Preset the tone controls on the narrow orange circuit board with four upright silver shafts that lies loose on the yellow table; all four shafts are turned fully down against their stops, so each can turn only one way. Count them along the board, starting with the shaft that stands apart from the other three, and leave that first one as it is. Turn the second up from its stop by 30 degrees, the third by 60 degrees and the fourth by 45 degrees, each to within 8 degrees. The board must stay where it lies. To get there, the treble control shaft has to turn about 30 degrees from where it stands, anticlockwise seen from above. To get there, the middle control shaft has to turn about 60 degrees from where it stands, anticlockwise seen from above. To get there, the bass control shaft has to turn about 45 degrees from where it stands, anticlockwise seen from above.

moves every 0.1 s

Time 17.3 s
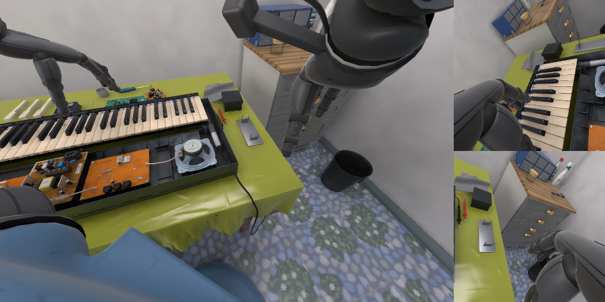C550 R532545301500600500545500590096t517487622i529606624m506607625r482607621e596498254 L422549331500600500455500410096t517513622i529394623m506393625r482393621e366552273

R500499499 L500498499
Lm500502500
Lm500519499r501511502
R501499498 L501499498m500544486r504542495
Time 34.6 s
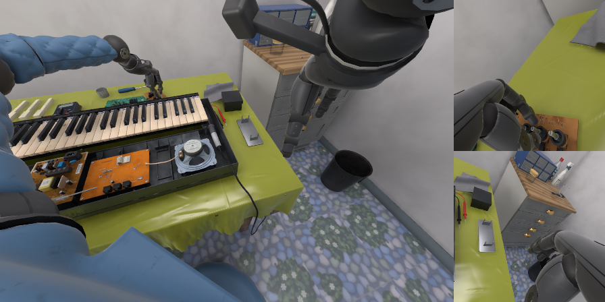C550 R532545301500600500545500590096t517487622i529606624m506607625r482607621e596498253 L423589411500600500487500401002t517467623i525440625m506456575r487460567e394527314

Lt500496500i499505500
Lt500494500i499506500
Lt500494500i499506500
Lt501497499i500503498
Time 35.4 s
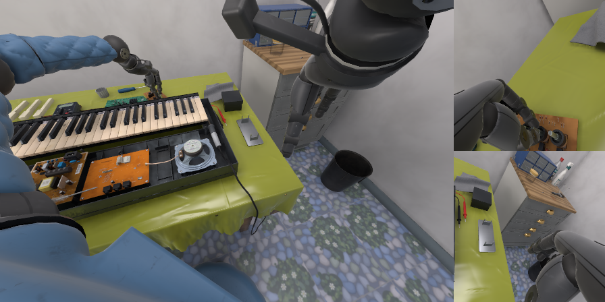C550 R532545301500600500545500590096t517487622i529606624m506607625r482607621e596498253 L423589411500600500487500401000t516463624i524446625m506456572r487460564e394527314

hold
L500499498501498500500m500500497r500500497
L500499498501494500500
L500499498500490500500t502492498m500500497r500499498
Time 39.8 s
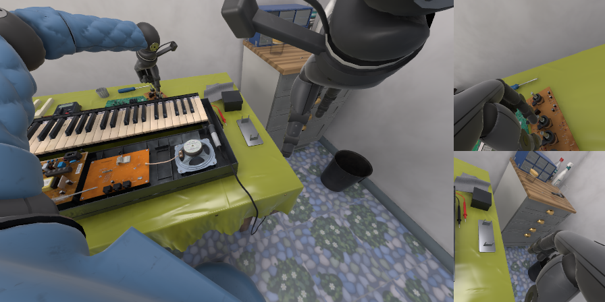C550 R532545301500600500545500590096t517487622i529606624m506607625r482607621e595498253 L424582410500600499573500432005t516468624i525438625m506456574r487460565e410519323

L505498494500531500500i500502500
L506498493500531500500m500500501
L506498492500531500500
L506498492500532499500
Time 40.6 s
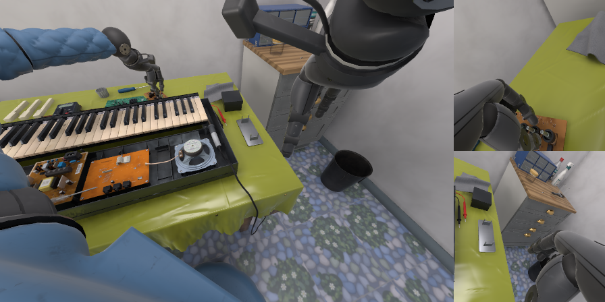C550 R532545301500600500545500590096t517487622i529606624m506607625r482607621e595498253 L428583406500600500492500400003t516468623i525440625m506456575r487460567e391525312

L501512498
L500512498
L500508499
L500503498
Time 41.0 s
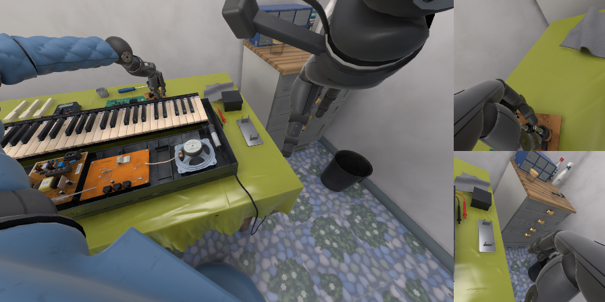C550 R532545301500600500545500590096t517487622i529606624m506607625r482607621e595498253 L428588406500600500487500401003t516468623i525440625m506456575r487460567e391526312

hold
hold
hold
L502498499
L503498499
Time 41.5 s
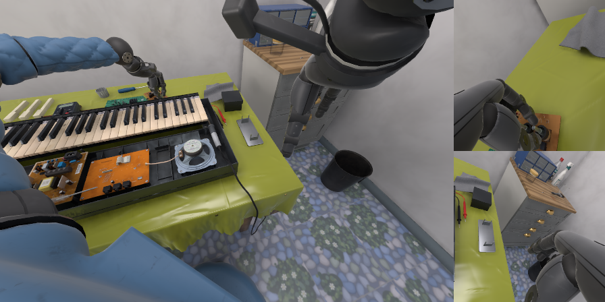C550 R532545301500600500545500590096t517487622i529606624m506607625r482607621e596498253 L428589406500600500487500401003t516468623i525440625m506456575r487460567e391526312

hold
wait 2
Lt500496500i499506500
hold
Lt500496500i499506499
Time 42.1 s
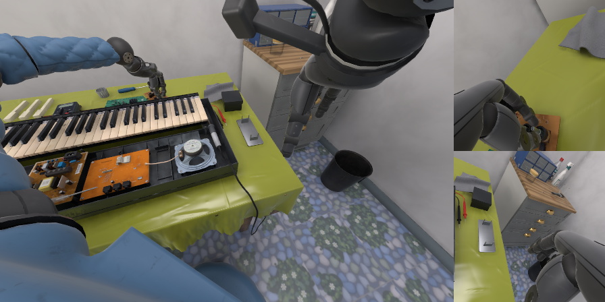C550 R532545301500600500545500590096t517487622i529606624m506607625r482607621e596498253 L429589406500600500487500401000t516466623i524442626m506456575r487460567e391526312

Lt500496500i499506499
Lt501499500i500503500
Lt501497499i500505498m500500499r500500499
L501498498t501496498i499506497m500500497r500500497
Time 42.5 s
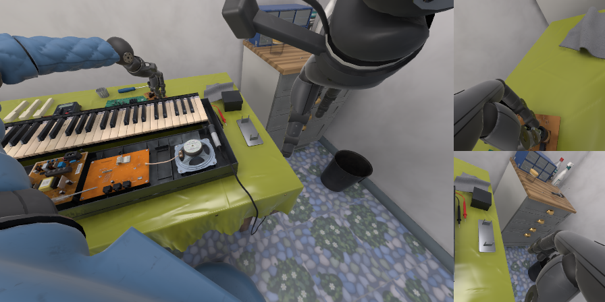C550 R532545301500600500545500590096t517487622i529606624m506607625r482607621e595498253 L429589406500600500487500401000t517464624i524446626m506456575r487460566e391526312

Lt501493498i500507497
Li500506498m500500497r500500497
Lm500500497r500500497
Lm500500497r500500497
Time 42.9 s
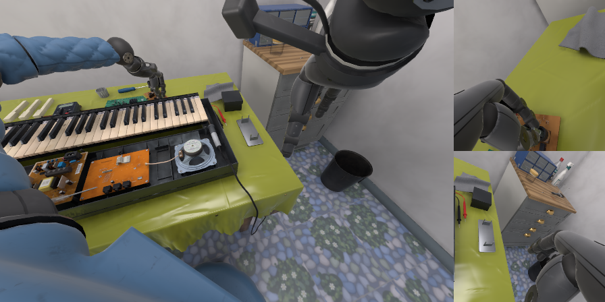C550 R532545301500600500545500590096t517487622i529606624m506607625r482607621e595498253 L429589406500600500487500401000t516463623i524447625m506456571r487460563e391526312

hold
Lm500500497r500499498
hold
L500498498500499500500
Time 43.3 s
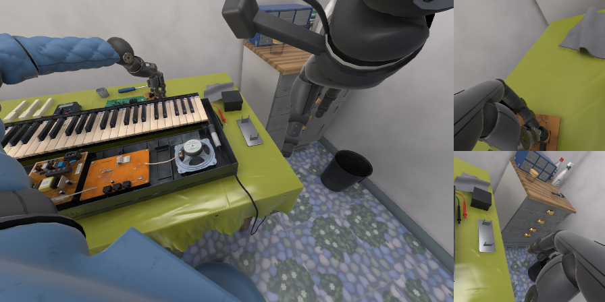C550 R532545301500600500545500590096t517487622i529606624m506607625r482607621e596498253 L429589406500600500487500401000t516463623i524447625m506456567r487459560e391526312

L500498498500496500500
L500498498500492500500
L500499498500489500500
L501499498501486500500
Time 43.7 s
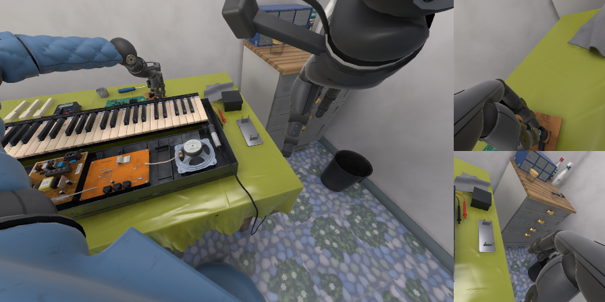C550 R532545301500600500545500590096t517487622i529606624m506607625r482607621e595498253 L429589406500600500501500400000t516463623i524447625m506456567r487459560e392525312

L500499498501484500500
L500499498500483500500
L500499498500482500500t502496499i500505499e512498510
L500499498500482501500m500500501r500500501
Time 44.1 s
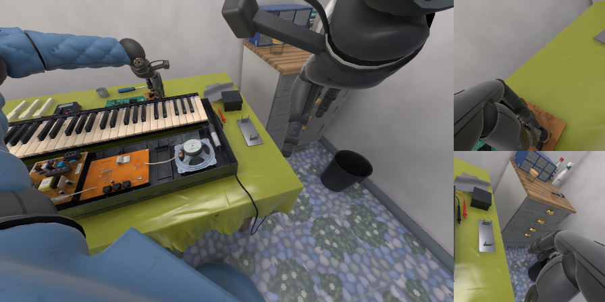C550 R532545301500600500545500590096t517487622i529606624m506607625r482607621e595498253 L428589405500600500527500404000t516463623i524447625m506456567r487459560e394523314

L500498498500482500500
L501498498500482500500t502495499
L501499498500482500500
L501499498500482500500
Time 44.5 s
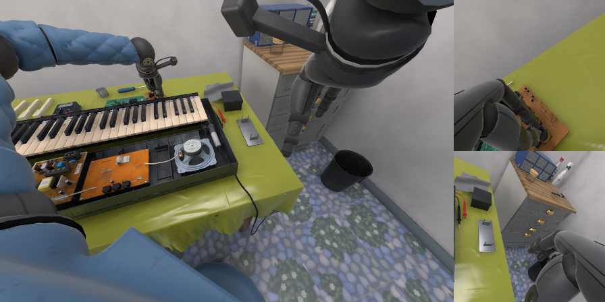C550 R532544301500600500545500590096t517487622i529606624m506607625r482607621e595498253 L429589405500600500553500415000t516463624i524447625m506456568r487459561e400521317

L500499498500483500500t502494499i499505498r500500499
L500499498500483501500m500500499
L501499498500482501500
L501499498500482500500t503494498
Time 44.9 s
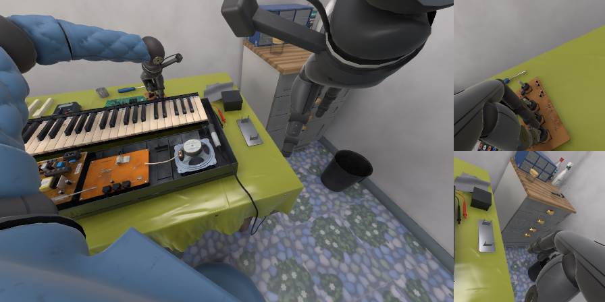C550 R532544301500600500545500590096t517487622i529606624m506607625r482607621e595498253 L429589405500600500574500433000t515463624i524447625m506456567r487459560e406519321

L501498498500483500500
L501498498500487500500
L501498498500494500500
hold
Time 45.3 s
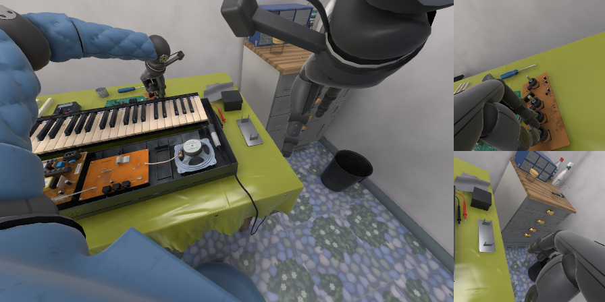C550 R532544301500600500545500590096t517487622i529606624m506607625r482607621e595498253 L429589404500600500583500445000t516463623i524447625m506456567r487459560e411519323

hold
L499499499500493500500
L499499499500486500500
L500498499500490500500
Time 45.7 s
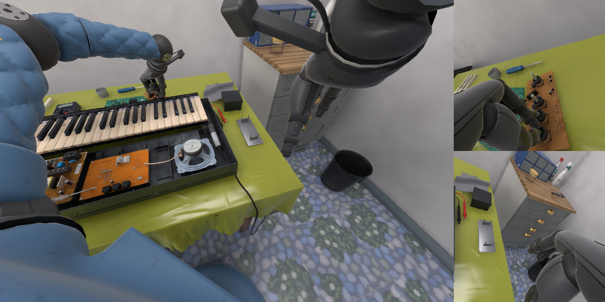C550 R532544301500600500545500590096t517487622i529606624m506607625r482607621e595498253 L429589405500600500590500456000t516463623i524447625m506456567r487459560e414519325

hold
hold
hold
L500498498500502501500t502496499i500504498
L500498498500504501500t501499500i500501500
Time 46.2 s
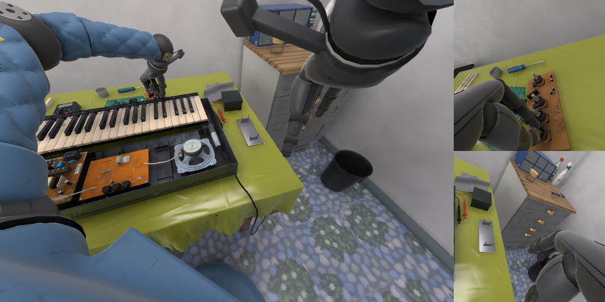C550 R532544301500600500545500590096t517487622i529606624m506607625r482607621e595498253 L428589405500600500589500455000t516463623i524447625m506456567r487459560e415519325

L500497498t500501500i500499500
L500495499500501500500t500501500i500499500
L501492499t500502500i500498500
L501489499t500502500i500497500
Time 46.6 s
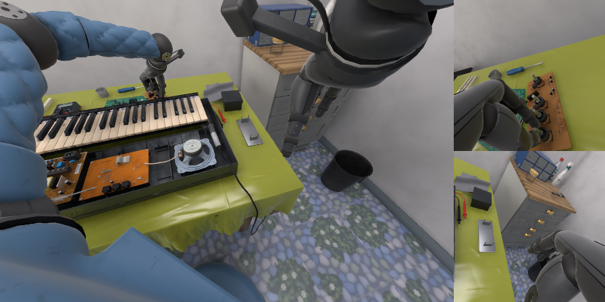C550 R532544301500600500545500590096t517487622i529606624m506607625r482607621e595498253 L428588405499600500588500453000t516465624i524445625m506456567r487459560e414519324

L501485498t500506500i500493500m500500501r500500501
L500481498t500511500i501488500m500500504r500501504
L501476496t501511500i501488500m500500506r500501505
L502473493t501506500m500500506r500501505
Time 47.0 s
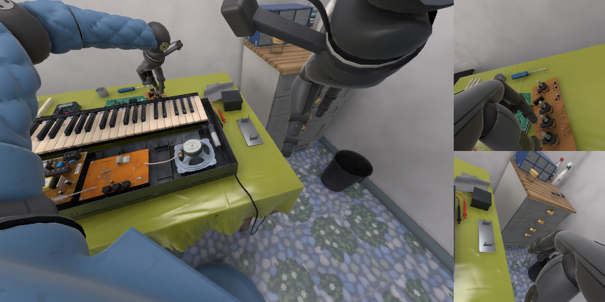C550 R532544301500600500545500590096t517487622i529606624m506607625r482607621e595498253 L429580404500600500588500453012t516474624i525435625m506456570r487460563e414516323

L504470488
L505470485m500500502r500500502
L505474486
L504481489m500500501e497497497
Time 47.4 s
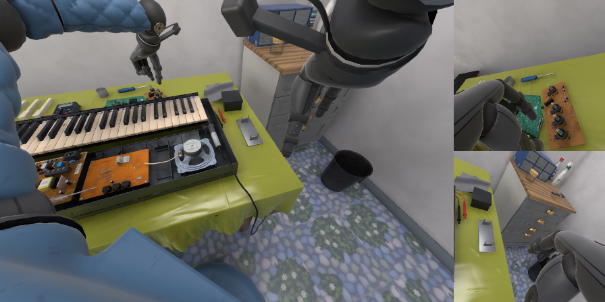C550 R532544301500600500545500590096t517487622i529606624m506607625r482607621e595498253 L430568399500600500588500453016t517476624i525431625m506456574r487460566e411510320

L502489494
hold
L500499498
hold
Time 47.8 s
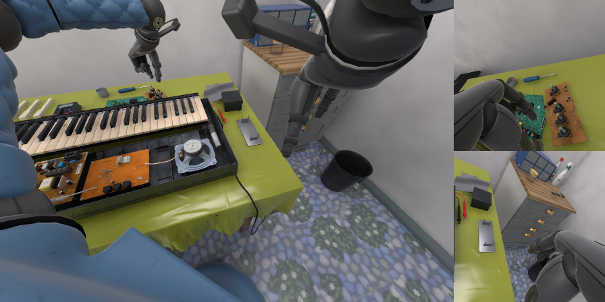C550 R532545301500600500545500590096t517487622i529606624m506607625r482607621e595498253 L431566398500600500588500453016t517476624i525431625m506456575r487460566e410510320

hold
hold
hold
hold
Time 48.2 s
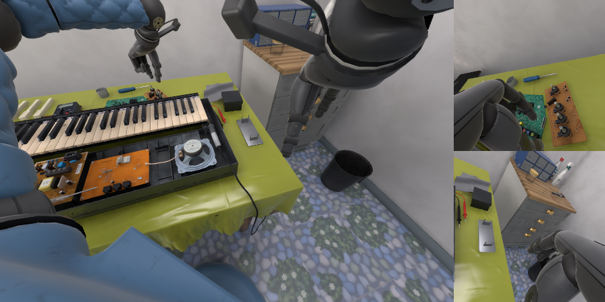C550 R532545301500600500545500590096t517487622i529606624m506607625r482607621e595498253 L431566398500600500588500453016t517476624i525431625m506456575r487460566e410510319

hold
hold
hold
hold
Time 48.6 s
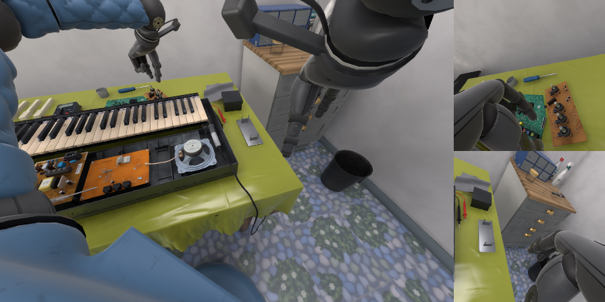C550 R532545301500600500545500590096t517487622i529606624m506607625r482607621e595498253 L431566398500600500588500453016t517476624i525431625m506456575r487460566e410510319

done
